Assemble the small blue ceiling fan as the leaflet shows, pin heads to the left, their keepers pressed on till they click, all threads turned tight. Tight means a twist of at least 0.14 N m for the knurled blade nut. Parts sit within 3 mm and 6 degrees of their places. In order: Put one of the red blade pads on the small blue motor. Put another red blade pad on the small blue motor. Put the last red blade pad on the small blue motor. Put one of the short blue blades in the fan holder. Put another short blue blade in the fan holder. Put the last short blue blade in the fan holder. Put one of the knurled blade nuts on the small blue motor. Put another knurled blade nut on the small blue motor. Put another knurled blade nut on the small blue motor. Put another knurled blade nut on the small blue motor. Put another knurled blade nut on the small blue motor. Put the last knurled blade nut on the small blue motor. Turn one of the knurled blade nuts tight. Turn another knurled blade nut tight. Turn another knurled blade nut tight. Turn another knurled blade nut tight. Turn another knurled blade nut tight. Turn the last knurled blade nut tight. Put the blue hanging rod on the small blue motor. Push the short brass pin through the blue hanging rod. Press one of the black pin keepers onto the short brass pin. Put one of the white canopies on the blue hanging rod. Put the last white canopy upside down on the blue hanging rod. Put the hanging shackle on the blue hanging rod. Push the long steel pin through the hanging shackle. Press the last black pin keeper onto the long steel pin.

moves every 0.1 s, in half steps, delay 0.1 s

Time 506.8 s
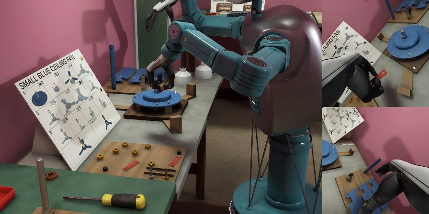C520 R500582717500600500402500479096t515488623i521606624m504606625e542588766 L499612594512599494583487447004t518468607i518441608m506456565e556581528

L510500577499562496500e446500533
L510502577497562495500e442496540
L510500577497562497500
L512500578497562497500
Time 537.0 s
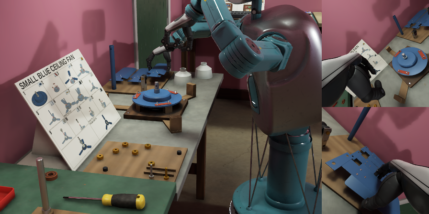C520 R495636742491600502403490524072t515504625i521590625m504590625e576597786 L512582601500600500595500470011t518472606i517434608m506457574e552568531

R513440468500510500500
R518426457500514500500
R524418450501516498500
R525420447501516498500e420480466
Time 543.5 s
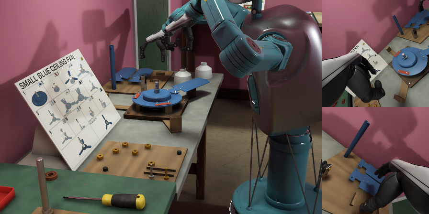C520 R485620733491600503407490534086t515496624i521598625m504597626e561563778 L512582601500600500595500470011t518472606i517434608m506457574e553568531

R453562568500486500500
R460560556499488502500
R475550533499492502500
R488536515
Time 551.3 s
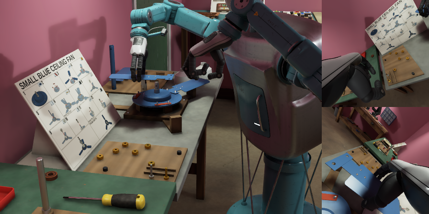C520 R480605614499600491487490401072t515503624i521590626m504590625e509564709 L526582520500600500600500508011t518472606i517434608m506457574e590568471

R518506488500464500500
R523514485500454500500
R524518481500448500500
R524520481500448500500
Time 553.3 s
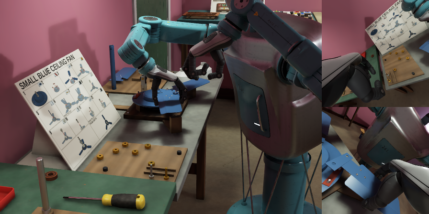C520 R505624597510600502598490515072t515503624i521590626m504590625e487574657 L526582520500600500600500508011t518472606i517434608m506457574e590568471

R515526490500470500500e500512463
R507526496
R502518501500498500500
hold
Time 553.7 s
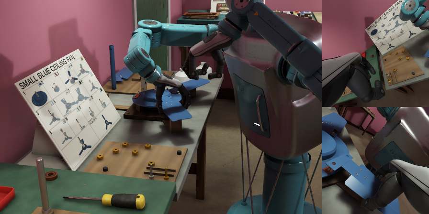C520 R508630596510599503595490528072t515503624i521590626m504590625e487576652 L526582520500600500600500508011t518472606i517434608m506457574e590568471

hold
hold
hold
hold
R498504499
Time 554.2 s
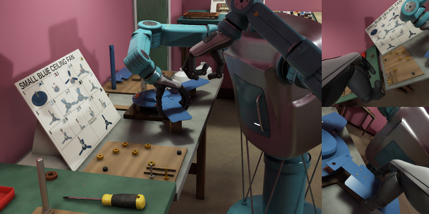C520 R507630596510599503595490528072t515503624i521590626m504590625e487576652 L526582520500600500600500508011t518472606i517434608m506457574e590568471

R498510501
R498514499
R500512500
R502506501
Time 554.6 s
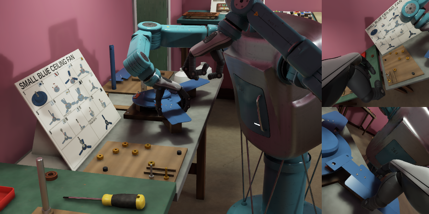C520 R507632596510599503595490528072t515503624i521590626m504590625e487578652 L526582520500600500600500508011t518472606i517434608m506457574e590568471

R503502503
R501504502
R500506500
R499508498
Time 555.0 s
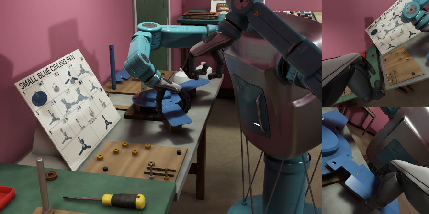C520 R507633596510599503595490528072t515503624i521590626m504590625e487578652 L526582520500600500600500508011t518472606i517434608m506457574e590568471

R499508498
R500506500
hold
hold
hold
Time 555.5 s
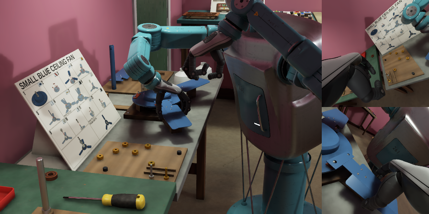C520 R507634596510599503595490528072t515503624i521590626m504590625e487579652 L526582520500600500600500508011t518472606i517434608m506457574e590568471

R500490500
R500480500
R500476500
R500478500
R500486500
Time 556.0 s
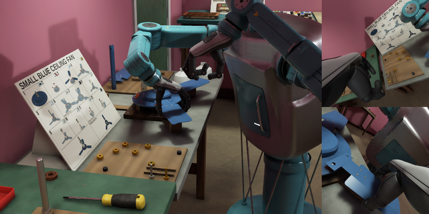C520 R507630596509600503595490528072t515503624i521590626m504590625e487577652 L526582520500600500600500508011t518472606i517434608m506457574e590568471

hold
hold
R498506499501500498500e501498498
R498512499e501500498
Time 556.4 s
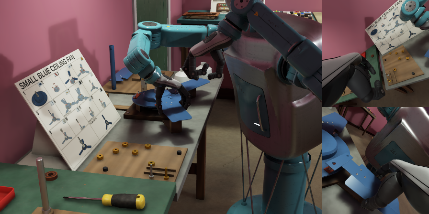C520 R507629596510599503595490528072t515503624i521590626m504590625e487577652 L526582520500600500600500508011t518472606i517434608m506457574e590568471

R498514499
R500512500
R501508502
hold
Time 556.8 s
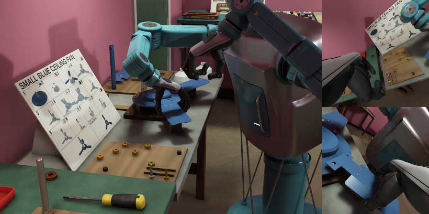C520 R507632596510599503595489528072t515503624i521590626m504590625e487578652 L526582520500600500600500508011t518472606i517434608m506457574e590568471

R501502502
R500504500
R499508498
R499510498
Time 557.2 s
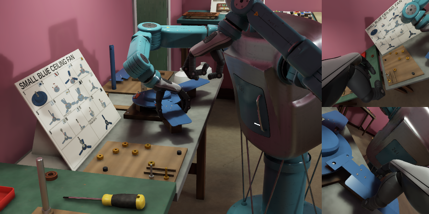C520 R507633596510599503595489528072t515503624i521590626m504590625e487579652 L526582520500600500600500508011t518472606i517434608m506457574e590568471

R500506500
hold
hold
R500500500t499505500i499497500m500497500
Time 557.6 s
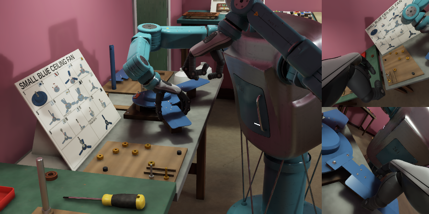C520 R507634596510599503595489528072t515503624i521590626m504590625e487579652 L526582520500600500600500508011t518472606i517434608m506457574e590568471

Rt500502500i500499500m500499500
Rt500499500i500501500m500501500
Rt500499500i500502500m500502500
Rt500498500i500502500m500502500
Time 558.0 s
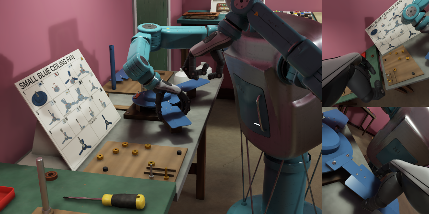C520 R507634596510599503595489528074t515502624i521591626m504591626e487579652 L526582520500600500600500508011t518472606i517434608m506457574e590568471

Rt500498500i500503500m500503500
Rt500495500i500505500m500506500
Rm500505500
hold
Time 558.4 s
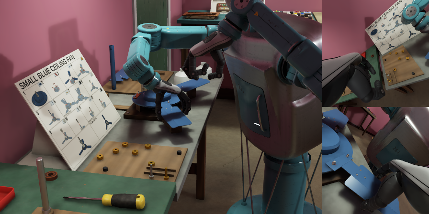C520 R507634596510599503595489528083t515498624i521596626m504596626e487579652 L526582520500600500600500508011t518472606i517434608m506457574e590568471

hold
R500496500
R499480502500502500500
R497458510500506500500
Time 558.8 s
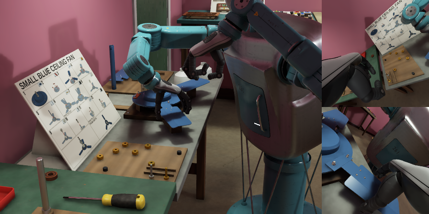C520 R507633596510599503595489528086t515496624i521597626m504597626e487578652 L526582520500600500600500508011t518472606i517434608m506457574e590568471

R489446534500522500500e502468556
R480442561500540500500e507466597
R475440580500552500500e519470625
R472438588500558500500e531476632
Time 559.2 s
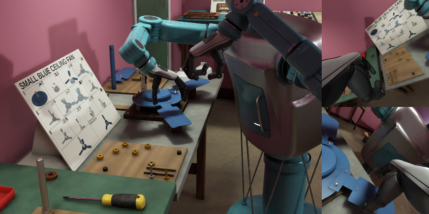C520 R503620607510599500599490502086t515496624i521597626m504597626e489572671 L526582520500600500600500508011t518472606i517434608m506457574e590568471

R470442591501562498500e544482632
R469448593501562498500e555490626
R469456595500562500500e566498619
R468464597500562500500
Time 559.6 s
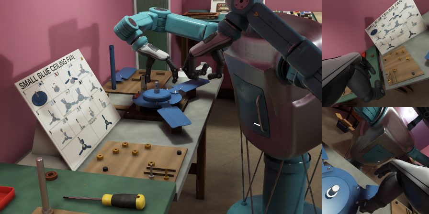C520 R496609627509599495590490458086t515496624i521597626m504597626e500569698 L526582520500600500600500508011t518472606i517434608m506457574e590568471

R468474597501564498500
R469482595501564498500
R469490595502564501500
R470494596502564501500
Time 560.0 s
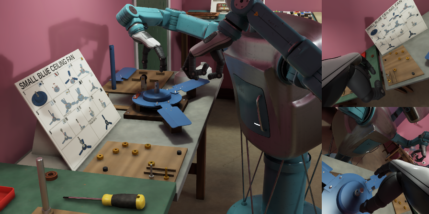C520 R489605647506599491560489421086t515496624i521597626m504597626e517575717 L526582520500600500600500508011t518472606i517434608m506457574e590568471

R470498596500562500500
R469500595500562500500
R469500595502564501500
R469500595502564501500
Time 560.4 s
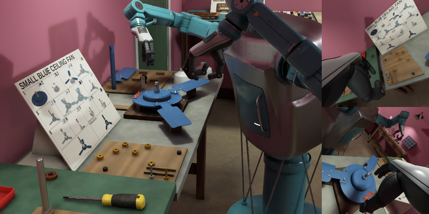C520 R482605668502599489517489402086t515496624i521597626m504597626e533581727 L526582520500600500600500508011t518472606i517434608m506457574e590568471

R469500595502564501500e559526520
R470500596500564500500e550528515
R469500595500564500500e544526512 Le495504503
R469500595502564501500e541518509
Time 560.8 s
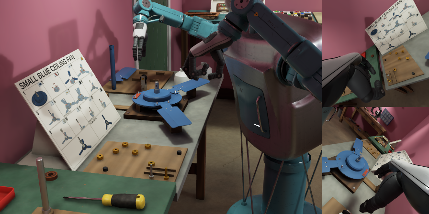C520 R475605688497599489470489405086t515496624i521597626m504597626e544587731 L526582520500600500600500508011t518472606i517434608m506457574e590569471

R471502594502562501500e538512506
R471506594502562501500e530512506
R469512593502564501500e526510505
R467520593502564501500e524508504
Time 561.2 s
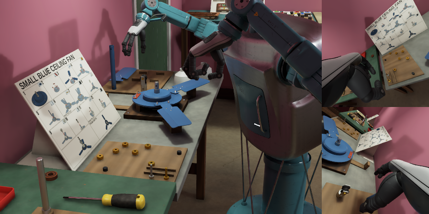C520 R468606709493599492430490429086t515496624i521597626m504597626e551589732 L526582520500600500600500508011t518472606i517434608m506457574e590568471

R469532595500564500500e524506504
R469542593502564501500e520506503
R470552589502562501500e518504503
R469560585502558501500e510504503
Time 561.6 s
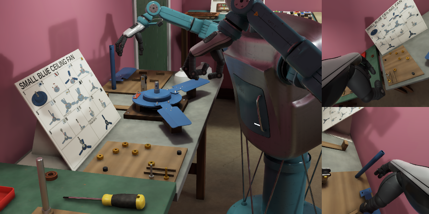C520 R462614729491600496405490469086t515496624i521597626m504597626e555590733 L526582520500600500600500508011t518472606i517434608m506457574e590568471

R470566583502556501500e506502502
R470570581502556501500e499500502
R474566576502552501500
R476560566502546501500
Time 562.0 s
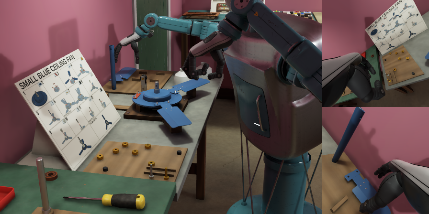C520 R455630748490600501401490513086t515496624i521597626m504597626e554590733 L526582520500600500600500508011t518472606i517434608m506457574e590568471

R482550543502530501500
R490538520502516501500
R497522505
hold
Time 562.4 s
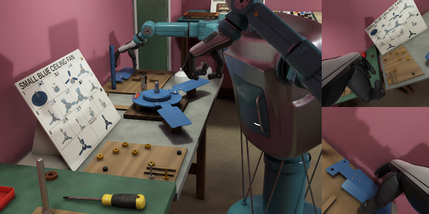C520 R453636753491600502404490524086t515496624i521597626m504597626e552589732 L526582520500600500600500508011t518472606i517434608m506457574e590568471

hold
hold
R498516501t500502500i500499499m500498499
R496530501t500504501i499500500m500499500
R496532501t500508501i500497500m500498500
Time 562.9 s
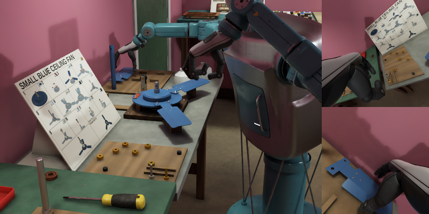C520 R453639753490600503403490524084t515497624i521596626m504596625e551589732 L526582520500600500600500508011t518472606i517434608m506457574e590568471

R496526501t500501500i500499500m500499500
R498518501t500498500
R500512500
hold
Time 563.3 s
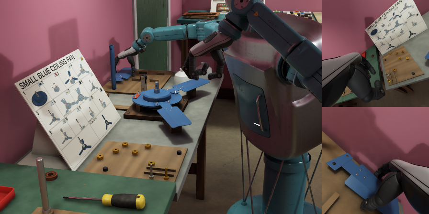C520 R452643753490599503403490524080t515500625i521595626m504595625e550589732 L526582520500600500600500508011t518472606i517434608m506457574e590568471

Rt501498499
hold
hold
Rt501501500i500498500m500497500
Rt501505500i500496500m500495500
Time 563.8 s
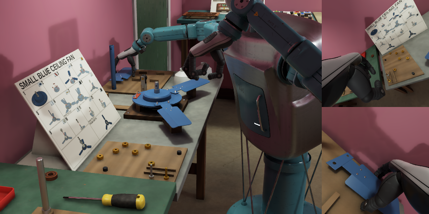C520 R452643753491600502403490524080t515500624i521595626m504594625e550589732 L526582520500600500600500508011t518472606i517434608m506457574e590568471

Rt501506500i500496500m500495500
Ri500495500m500495500
R500502500501500502500t500507500i500495500m500495500
Rt500503500i500495500m500499500
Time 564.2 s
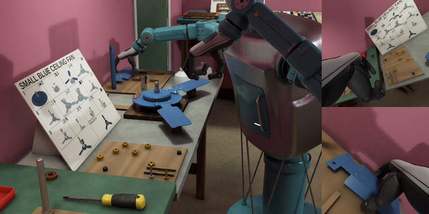C520 R452643753491600503403490524073t515501624i521589625m504589625e550589732 L526582520500600500600500508011t518472606i517434608m506457574e590568471

Rt500506501i500499500
Rt501510501i500498500m500499500
Rm500498500
R498502499i500497500
R498498499
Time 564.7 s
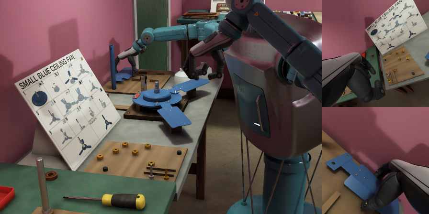C520 R452643753490599503403490524073t515501624i521589625m504589625e550589732 L526582520500600500600500508011t518472606i517434608m506457574e590568471

R498492499
R500484500m500497500
R502476501e504504501
R500474500e502504499
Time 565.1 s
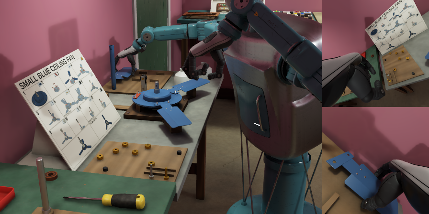C520 R452640753490599503403489524072t515503624i521590625m504589625e551589732 L526582520500600500600500508011t518472606i517434608m506457574e590568471

R500476500e500504500
R500478500
hold
R500496500
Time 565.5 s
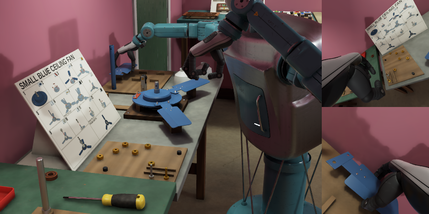C520 R452636753490599503404489524072t515503624i521590625m504589625e551589732 L526582520500600500600500508011t518472606i517434608m506457574e590568471

hold
hold
hold
R511488489500494500500
R526476472500488500500
